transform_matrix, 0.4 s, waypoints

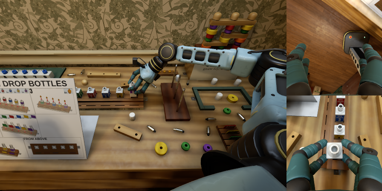R 519 -221 100, 28 59 -76, 90 -44 -1, 27, tips 19 -21 130, 19 22 131, -19 22 131, -19 -21 131. L 329 403 241, 0 0 -100, 0 -100 0, 112, tips 19 66 131, 19 -66 131, -19 -66 131, -19 66 131. Base. Head -30 48. Camera 121 -40 519, 58 -34 -74, -51 -86 0
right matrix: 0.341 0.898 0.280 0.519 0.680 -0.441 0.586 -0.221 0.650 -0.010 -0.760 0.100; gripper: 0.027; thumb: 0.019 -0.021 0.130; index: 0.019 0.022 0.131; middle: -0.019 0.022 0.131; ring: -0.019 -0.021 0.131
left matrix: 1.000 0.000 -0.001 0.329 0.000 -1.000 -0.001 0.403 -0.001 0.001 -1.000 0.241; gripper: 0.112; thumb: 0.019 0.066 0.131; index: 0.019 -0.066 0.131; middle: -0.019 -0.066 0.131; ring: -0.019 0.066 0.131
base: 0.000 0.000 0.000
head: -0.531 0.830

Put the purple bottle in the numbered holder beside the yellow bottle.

right matrix: 0.363 0.880 0.307 0.527 0.671 -0.475 0.569 -0.231 0.646 0.000 -0.763 0.096; gripper: 0.012; thumb: 0.019 -0.011 0.128; index: 0.019 0.006 0.126; middle: -0.019 0.005 0.126; ring: -0.019 -0.005 0.126
left matrix: 1.000 0.000 -0.001 0.329 0.000 -1.000 -0.001 0.403 -0.001 0.001 -1.000 0.242
